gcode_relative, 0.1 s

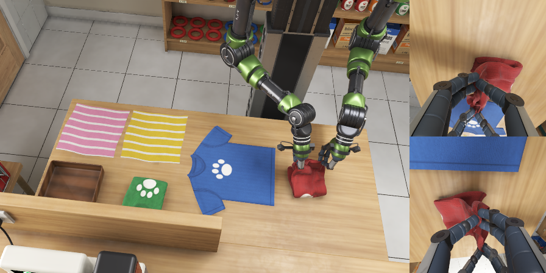R 362 32 108, -9 17 -98, -100 -6 8, 0, tips 0 -6 143, 12 9 146, -12 9 146. L 355 131 108, -7 -17 -98, 100 4 -8, 0, tips 0 5 143, 12 -6 145, -12 -9 146. Base. Camera 1114 -333 1356, -56 0 -83, -6 100 4

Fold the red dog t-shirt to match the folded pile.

T1 G91 G1 X6.9 Y0.1 Z7.1 A-0.3 B0.9 C0.4 S0.0
T2 G91 G1 X6.7 Y0.0 Z6.7 A0.0 B0.7 C-0.5 S0.0
